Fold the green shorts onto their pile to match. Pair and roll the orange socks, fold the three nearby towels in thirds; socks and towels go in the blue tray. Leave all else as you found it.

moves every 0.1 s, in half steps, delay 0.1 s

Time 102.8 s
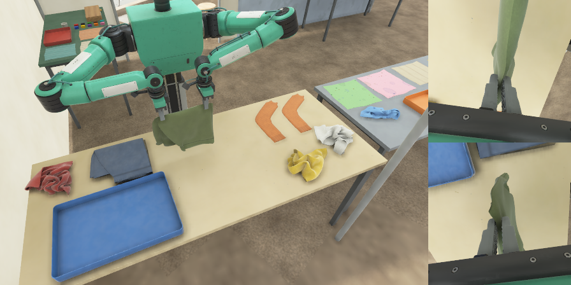C546 R438690482500600500466500594009e349635454 L488690500500600500466500594007e571601524

hold
hold
B497496500
B491487500
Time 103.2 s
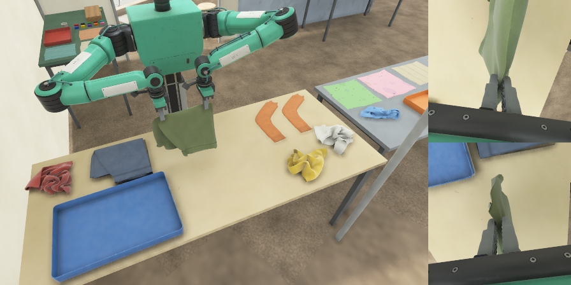C546 R438690482500600500466500594009e349635455 L487690500500600501466499594007e570601524

B483477500
B477468501
B472461501
R494498503500500500500 B467454500
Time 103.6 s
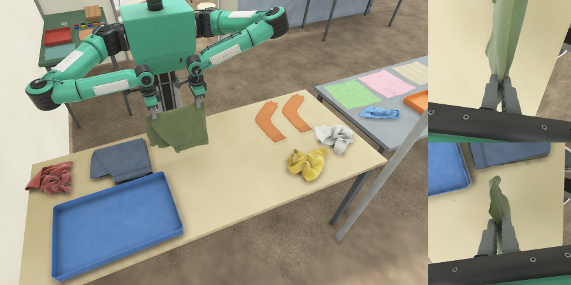C546 R423690487500600500466500594009e333635459 L473690505500600500466500594007e555601528

B463450500
B462448501
B463448501
B463449501
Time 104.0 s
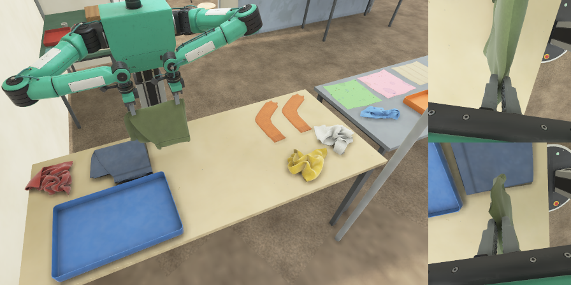C546 R393690495500600500465500594009e308635466 L443690513500600500466500594007e529601536

B466453500
B470458500
B475465500
B480473501
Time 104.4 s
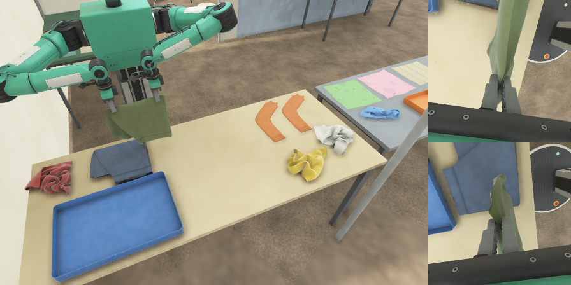C546 R372690501500600500465500594009e286635472 L422690519500600501466500594007e507601542

B488483500
B495493500
hold
hold
